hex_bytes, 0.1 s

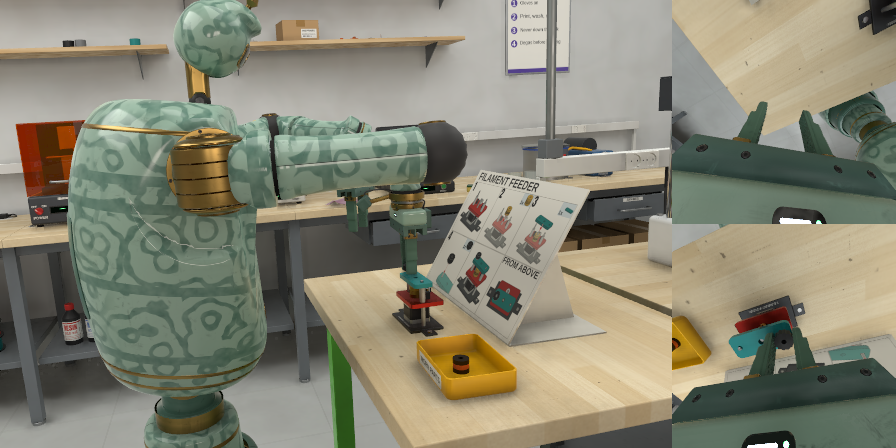R 130 305 1101, 0 100 0, -14 0 99, 24. L 38 254 1315, 0 100 0, -46 0 -89, 46. Base. Camera 1262, -1 19 98, 100 6 0

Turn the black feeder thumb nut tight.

800800800801801A9FFFA80080080080080080094C800800800
